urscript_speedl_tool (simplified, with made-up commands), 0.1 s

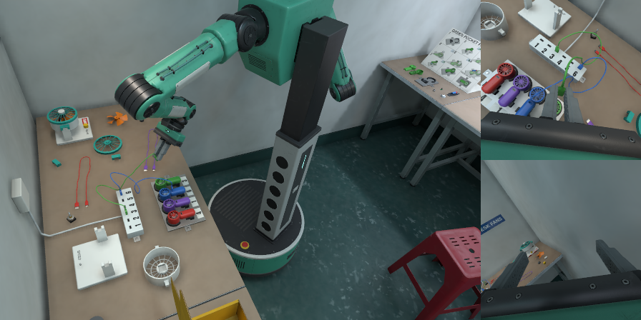R 199 779 1725, -99 7 11, 13 30 94, 110. L -230 924 960, -43 75 -50, -80 -6 60, 11. Base. Camera 1126, 7 69 72, 100 -9 0

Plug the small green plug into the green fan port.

right: speedl(in_tool([0.000, 0.000, 0.000, 0.00, 0.00, 0.00]), a=5)
right: rq_move(0)
left: speedl(in_tool([-0.155, -0.026, 0.066, -0.40, 0.32, 0.49]), a=5)
left: rq_move(255)
set_base([0.000, 0.000, 0.00])
